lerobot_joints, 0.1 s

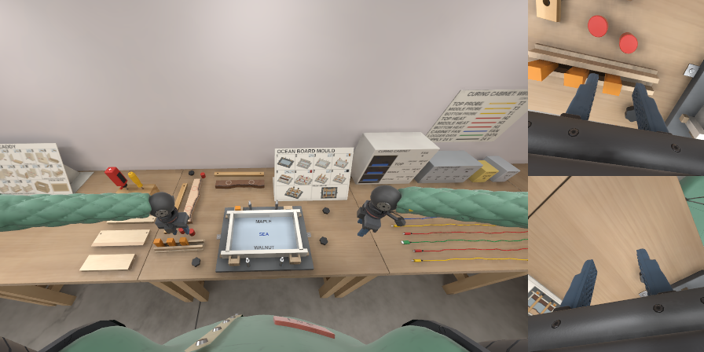R joints 88 76 -124 127 -114 62 -12, 502 -413 141, 0 0 -100, -93 36 0, 51. L joints 77 71 -117 126 61 -62 67, 503 364 104, 0 0 -100, 5 -100 0, 44. Torso joints 932. Base. Head 0 46. Camera 142 -1 832, 69 0 -72, 0 -100 0
{"right_j1.pos": 88.5, "right_j2.pos": 76.2, "right_j3.pos": -124.3, "right_j4.pos": 127.2, "right_j5.pos": -114.2, "right_j6.pos": 62.1, "right_j7.pos": -11.9, "right_grip.pos": 47, "left_j1.pos": 77.4, "left_j2.pos": 70.6, "left_j3.pos": -116.6, "left_j4.pos": 126.2, "left_j5.pos": 61.0, "left_j6.pos": -62.2, "left_j7.pos": 66.6, "left_grip.pos": 40, "t1.pos": 932.2, "forward.pos": 0.0, "left.pos": 0.0, "turn_left.pos": 0.0, "pan.pos": -0.1, "tilt.pos": 45.8}

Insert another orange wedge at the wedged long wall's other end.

{"right_j1.pos": 88.5, "right_j2.pos": 76.2, "right_j3.pos": -124.4, "right_j4.pos": 127.2, "right_j5.pos": -114.2, "right_j6.pos": 62.1, "right_j7.pos": -11.9, "right_grip.pos": 47, "left_j1.pos": 75.1, "left_j2.pos": 70.3, "left_j3.pos": -117.1, "left_j4.pos": 126.0, "left_j5.pos": 58.3, "left_j6.pos": -60.8, "left_j7.pos": 68.0, "left_grip.pos": 40, "t1.pos": 932.1, "forward.pos": 0.0, "left.pos": 0.0, "turn_left.pos": 0.0, "pan.pos": 0.0, "tilt.pos": 45.6}
